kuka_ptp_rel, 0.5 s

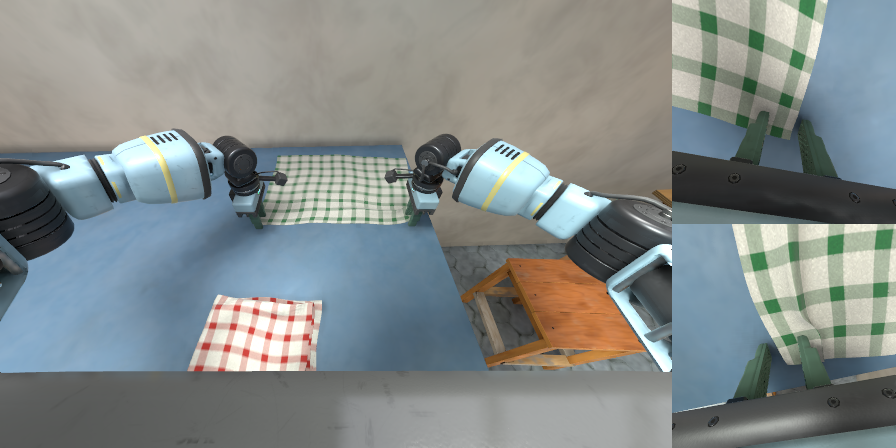R joints 99 31 -81 72 -104 85 -49, 603 -217 814, 0 1 -100, 100 0 0, 31. L joints 112 31 -103 74 90 -74 -46, 596 216 814, 0 1 -100, -100 -1 0, 34. Torso joints 408. Base. Head 0 52. Camera 188 0 1307, 62 0 -78, 0 -100 0

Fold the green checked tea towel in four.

R: PTP_REL {A1 0.05, A2 -0.50, A3 0.04, A4 -1.12, A5 0.14, A6 -0.09, A7 -0.61}
R: GRIP(27.9)
L: PTP_REL {A1 -0.28, A2 -0.54, A3 0.19, A4 -1.28, A5 0.17, A6 -0.05, A7 -0.71}
L: GRIP(28.9)
